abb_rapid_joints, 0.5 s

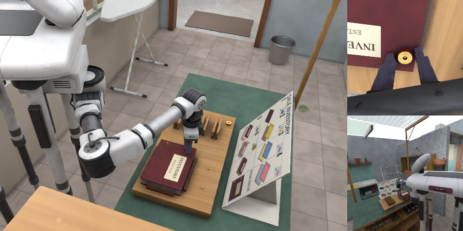R joints 84 98 -77 122 -77 97 -137, 608 -150 85, -1 0 -100, 5 100 -1, 31. Torso joints 584. Camera 439 -935 916, 10 75 -65, 99 -9 6
MoveAbsJ [83.8,97.6,-77.3,121.8,-76.7,97.2,-137.4], vmax, fine, tool0;
g_MoveTo 31.5;
Set_torso [583.5];

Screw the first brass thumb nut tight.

MoveAbsJ [83.8,97.2,-77.1,121.7,-76.8,97.4,-145.0], vmax, fine, tool0;
g_MoveTo 12.5;
